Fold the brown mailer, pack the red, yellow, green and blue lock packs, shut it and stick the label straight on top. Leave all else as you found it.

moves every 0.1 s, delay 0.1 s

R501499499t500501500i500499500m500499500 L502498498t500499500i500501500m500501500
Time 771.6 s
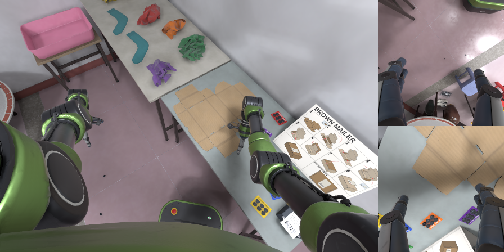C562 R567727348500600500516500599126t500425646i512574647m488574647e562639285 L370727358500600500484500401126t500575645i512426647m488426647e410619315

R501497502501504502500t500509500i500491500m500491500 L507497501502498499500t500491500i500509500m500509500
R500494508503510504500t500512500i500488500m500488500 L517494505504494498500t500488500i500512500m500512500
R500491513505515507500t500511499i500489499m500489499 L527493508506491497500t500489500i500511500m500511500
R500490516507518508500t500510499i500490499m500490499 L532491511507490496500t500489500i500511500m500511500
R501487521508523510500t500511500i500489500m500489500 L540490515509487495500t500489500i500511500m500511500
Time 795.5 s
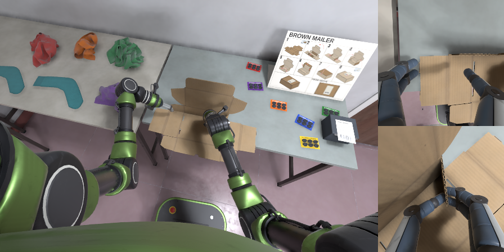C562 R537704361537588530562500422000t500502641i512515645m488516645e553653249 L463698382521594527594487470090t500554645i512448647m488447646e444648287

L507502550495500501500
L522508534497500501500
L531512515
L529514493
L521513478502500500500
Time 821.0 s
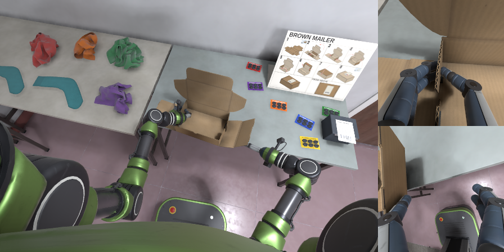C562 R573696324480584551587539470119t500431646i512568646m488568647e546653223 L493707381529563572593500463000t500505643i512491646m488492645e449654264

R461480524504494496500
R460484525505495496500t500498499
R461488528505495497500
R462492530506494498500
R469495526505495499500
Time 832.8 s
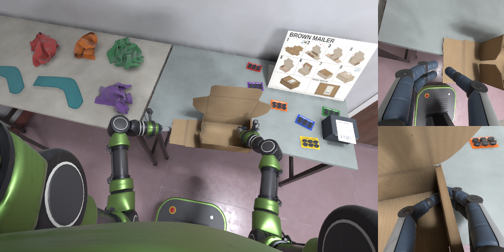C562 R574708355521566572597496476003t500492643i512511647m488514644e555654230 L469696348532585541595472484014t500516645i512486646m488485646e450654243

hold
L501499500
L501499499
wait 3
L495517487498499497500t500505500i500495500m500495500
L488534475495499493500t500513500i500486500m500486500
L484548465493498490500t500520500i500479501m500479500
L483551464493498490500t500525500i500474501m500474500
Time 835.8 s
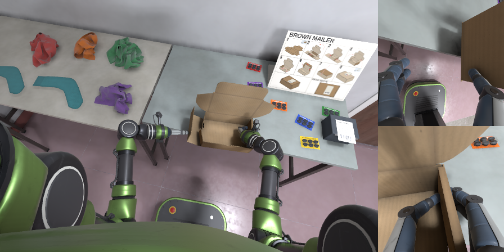C562 R574708356520567572597497477003t500492643i512512647m488513644e555654231 L484693342542583537591462482116t500565647i512432646m488432646e448653239

L548491507506506500500
L545494508505506500500
L532497506503505499500t500499500
L517499503502503499500t500498501
Lt500498501i500502501
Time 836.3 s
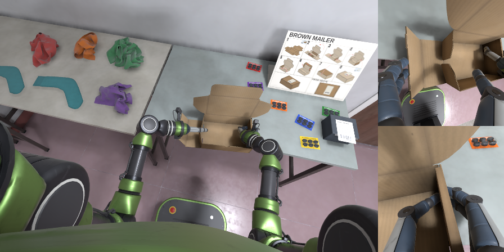C562 R574708356521567572597496476003t500492643i512511647m488514644e555654231 L503689345544580540589465472124t500571645i512430646m488431646e446654244

hold
Lt500499500
Li500503501
L500500500
hold
L499500500i500503501
hold
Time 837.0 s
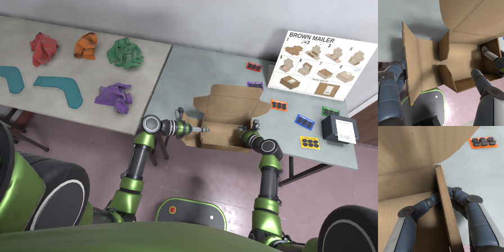C562 R574708356521566572597496476003t500492643i512511647m488514644e555654230 L504689346545580540589465470121t500569645i512431646m488431646e446654244

hold
L500500500
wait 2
L507501506502496498500t500491500i500501500m500509500
L515503511504493495500t500488500i500499500m500513500
L521504515506490493500t500488500m500513500
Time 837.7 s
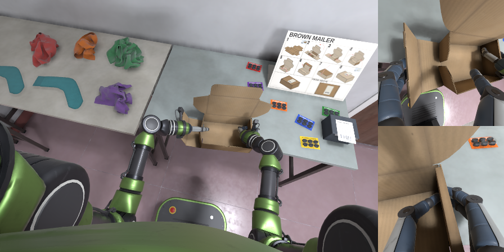C562 R574708356521566572597496476003t500492643i512511647m488514644e555654230 L505689347545579542589464472113t500564646i512433647m488436646e446654244

L522504516506490492500t500488500m500499501
L522504516506489492500t500488500m500496501
L522505516507489492500t500499500i500502500m500505501
L522505516507489492500t500500501i500505501m500513501
L523505516507490492500
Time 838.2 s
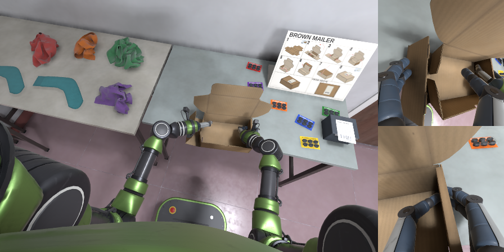C562 R575708356521566572597496475003t500492643i512512647m488514644e555654230 L514691354545569556588456483099t500551646i512433647m488436646e445654245

L523505516507490492500t500497500i500505501m500514501
L522505515506490493500t500496500i500504501m500511501
L515504510504493495500t500495500i500505501m500509501
Ri500475487m500487495 L507502505502496497500t500493499i500507500m500509500
Lt500492499i500507500m500509500
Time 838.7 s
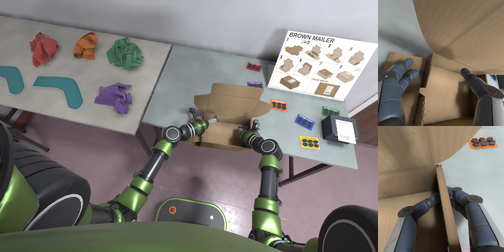C562 R574708356521566572597496475003t500492643i512512647m488514644e555654230 L522693360543560567586450490085t500547646i512440648m488450647e445654248

L501500500t500491499i500508500m500510500
Lt500490499i500510500m500511500
Lt500491499i500511499m500510499
Lt500508500m500497500
Lt500511501m500492500
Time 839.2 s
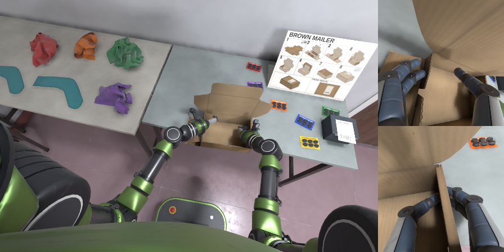C562 R574708356521566572597496475003t500492643i512512647m488513644e555654230 L522693361543560568585449491058t500534645i512454648m488463646e445654249

Li500501499m500491500
Lm500492500
hold
hold
hold
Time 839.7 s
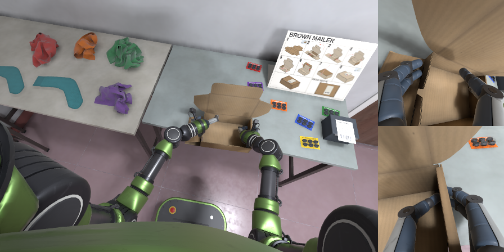C562 R574708356521566572597496475003t500492643i512512647m488513644e555654230 L522693361543560568585449491073t500545646i512456646m488454646e445654249

L489484489498503496500t500502500i500498500m500496500
L479469478495507492500t500511500i500489500m500487500
Rt500518491i500474487 L470467462493508488500t500519500i500481500m500477499
L469476451491507485500t500521500i500479500m500476498
L468489445490507482500m500478496
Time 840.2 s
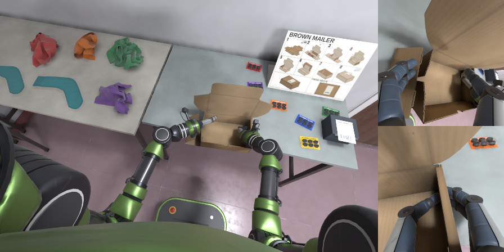C562 R574708356521566572597496475003t500492643i512512647m488513644e555654230 L515684352553559561580440488102t500559646i512443647m488436646e443653242

L469498444490507480500m500486497
L468511446490508478500m500493498
L469523451490508476500m500504502
L474539466490508475500m500511503
L481547481492507477500m500511503
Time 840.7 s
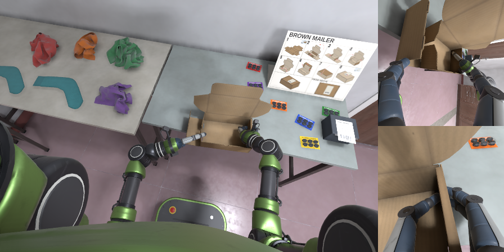C562 R575708356521566572597496475003t500492643i512512647m488513644e555654231 L502687329576547545556418491125t500569646i512432647m488422644e445649224

L489537493495505484500m500508502
L494520498
hold
hold
hold
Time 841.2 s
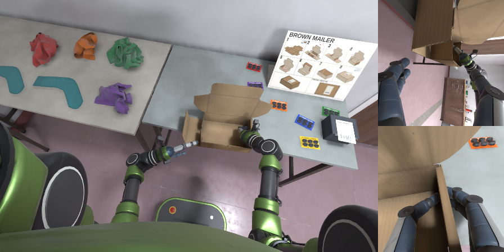C562 R575708356521566572597496475003t500492643i512511647m488513644e555654230 L499698326585535539540409494120t500569646i512432647m488431647e449651231

hold
L504509511499500498500
L508517522499500497500
L510515532499501497500
L509505535
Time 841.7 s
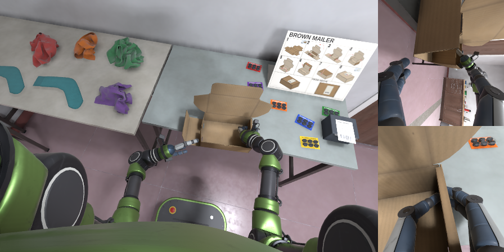C562 R574708356521566572597496475003t500492643i512512647m488513644e555654231 L500701330586533538538408494120t500569646i512432647m488432647e448652236

L508490527500500502500
L508479518501499504500
L507473514502498506500
L507473516502498506500
L509475519503496508500
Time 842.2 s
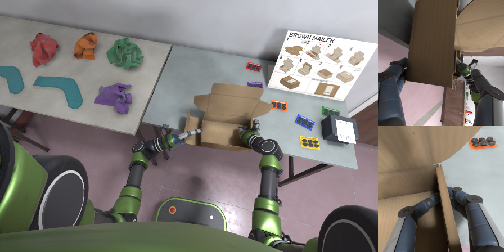C562 R575708356521566572597496475003t500492643i512512647m488513644e555654230 L504696340585536539542409494120t500569646i512432647m488431647e447654243

L513478521504495509500
L518481519506493511500m500501500
L523483518507492512500
R498505498 L526487518508492512500
Ri500472485m500488495 L526490520508493512500m500504501
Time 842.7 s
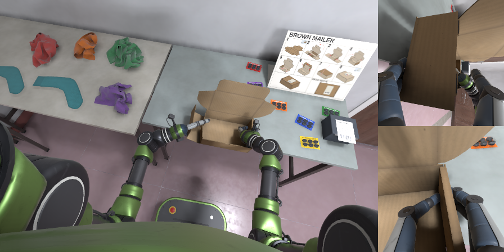C562 R575708356521566572597496475003t500493643i512513648m488513644e555654230 L510688349574546549556418492121t500569646i512432647m488429646e446653241

L526493522507494511500
L526495523507494511500
L526497523507494511500m500504502
L525498521507495510500
L518498515505497507500m500506502
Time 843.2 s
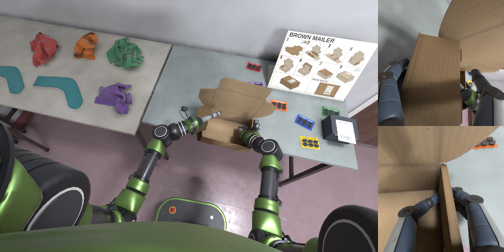C562 R575708356521566572597496475003t500492643i512513648m488512644e555654230 L521685359560552560570430490122t500569646i512432647m488429646e445654247

hold
Lm500508503
Lm500509503
hold
Lm500510503
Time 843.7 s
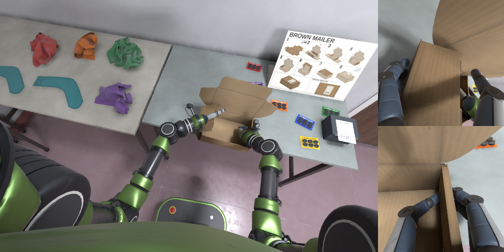C562 R575708356522566572597496475003t500492643i512513648m488512644e555654230 L524685362556553563574434489122t500569646i512432647m488429646e446654250

L499504500500501499500t500492500i500509500m500504502
L496511499500503499500t500489500i500512500m500503501
L492518499500504499500t500489500i500512500m500502501
L490522498500505499500t500490499i500499500
L490521499500505499500t500501500i500501501m500503501
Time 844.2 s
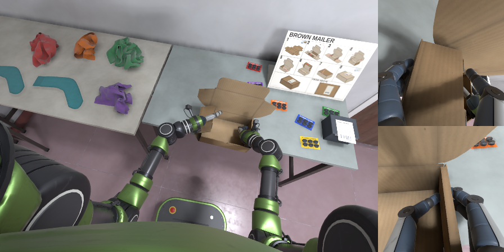C562 R574708356522566572597496475003t500492643i512513648m488512644e555654230 L523689362558553562574434487105t500558646i512441646m488431647e446654251

L493517499t500498501i500505501m500507502
L496512499500502500500t500494502i500511502m500511503
L499507499501501501500t500490501i500511501m500510502
L501503499501500501500t500490500i500512501m500510501
L503501499t500492499i500511500m500508500
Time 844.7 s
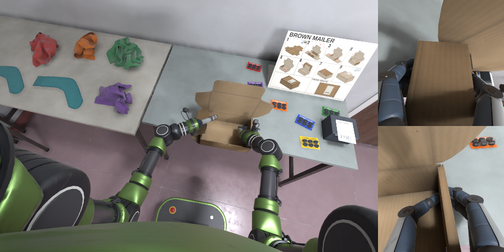C562 R575708355522566571597495475003t500492643i512512647m488513644e555654230 L520695361561552560573434484089t500549647i512446647m488441649e447654252

L503500499501499501500t500492499i500512500m500509499
Lt500491499i500513499m500510499
L502500499500500500500t500494499
Lt500499499i500510499m500506499
Lt500503500i500507500m500504499
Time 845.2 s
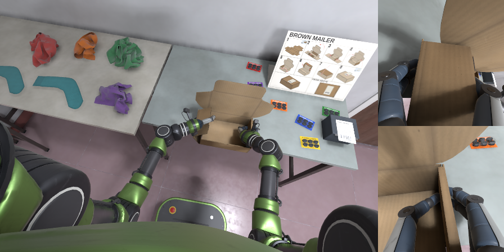C562 R575708355522566572597495475003t500492643i512512647m488513644e555654230 L520695361559553561575435484075t500540646i512451647m488446648e447654252

Lt500504500i500506500m500502499
Lt500504500i500505500m500501500
Lt500503500i500504500m500501500
Lm500501500
Lt500502500m500501500
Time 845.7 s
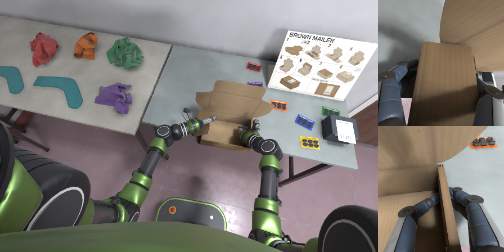C562 R575708355522566572597496475003t500492643i512512647m488513644e555654230 L521695361559553561574435484081t500546645i512451646m488445647e447654252

L501500498501502499500t500501500i500502500
L499500496502506497500t500499500i500501500m500501500
L497501495503509496500t500501500i500499500m500499500
L496501494503511495500t500502500i500498500m500498500
L497501494503512496500t500504500i500497500m500496500
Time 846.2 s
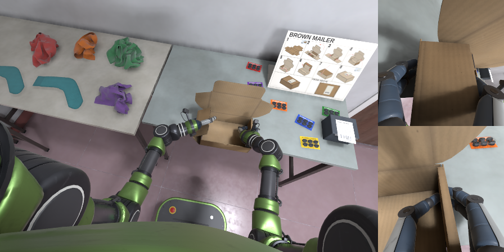C562 R574708355521566572597496475003t500492643i512512647m488513644e555654230 L520695360565550558571433477085t500548645i512448646m488444646e447654253

L498499494502514497500t500510500i500495501m500493500
L501497493502516499500t500518500i500488501m500486500
L504494492501518500500t500517500i500485500m500487500
L505493492500518502500i500488500m500493500
L506493493499517503500i500493500m500501500
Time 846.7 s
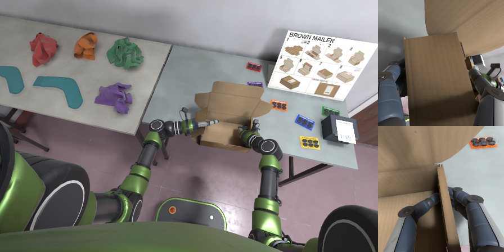C562 R574708355522566572597495475003t500492643i512512647m488513644e555654230 L520694357577546543562432461121t500567646i512429645m488428646e449654259

L506494494498516504500i500499501m500504500
L506496495497513504500i500504502m500505501
L506497496497511505500i500506502m500506501
Rt500517492 L506497497497510504500i500508502m500507501
L505498498498509504500i500508502m500508502
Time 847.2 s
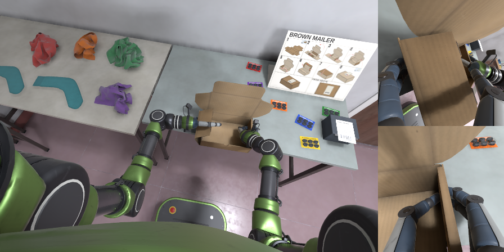C562 R575708355521566572597496475003t500492643i512512647m488513644e555654230 L522693355581552526558435451125t500569645i512425645m488428645e450653266

Li500508502m500507502
Li500507502m500506502
L501499499499501500500i500507502m500506502
L501499499
Li500506501
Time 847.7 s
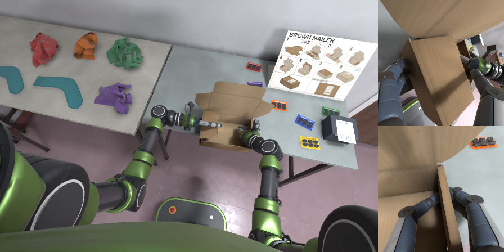C562 R575708355521566572597496475003t500492643i512512647m488513644e555654230 L523692354581555520556436448120t500569645i512431647m488433647e451653270

Li500506501
hold
Lm500503501
Lm500502501
L500500499500500498500t500493500i500502500m500501500
L498502501499501496500t500488500i500501500m500499500
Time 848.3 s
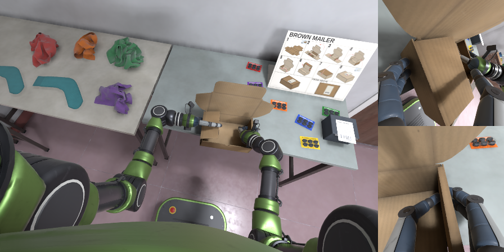C562 R575708355521566572597496475003t500492643i512512647m488513644e555654230 L523692354581555520556435448119t500569645i512433647m488434647e451653270

L495504502499502494500t500488500i500501500
L494504503499502493500t500501500i500503501m500501500
L494505503t500500501i500507502m500506501
L496506503500500498500
L498506503500499501500t500496501i500508502m500506501
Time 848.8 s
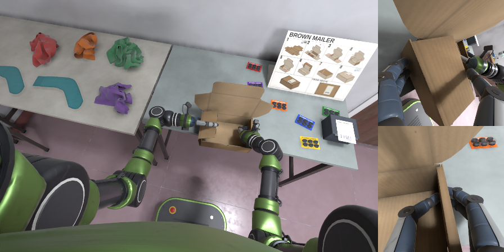C562 R574708355521566572597496475003t500492643i512512647m488513644e555654230 L521694355585549518551431448111t500561646i512432646m488434647e451652273

L500506502500499502500
L501506502501499502500t500497500m500503500
L501504501501499502500i500505500m500503500
Lt500498500
Lt500497500i500504500m500502500
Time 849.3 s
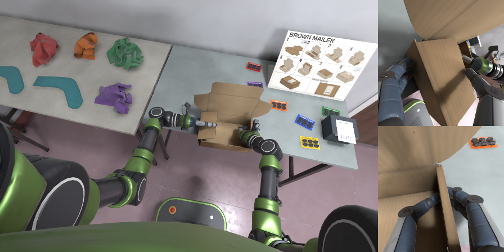C562 R574708355521566572597496475003t500492643i512512647m488513644e555654230 L520696356584551519553432449100t500557646i512439647m488440647e451652274

Li500504500m500503500
Lt500497500i500505500
Lt500497500m500503500
Lt500497500i500505501m500503500
Lt500497500i500506501m500504500
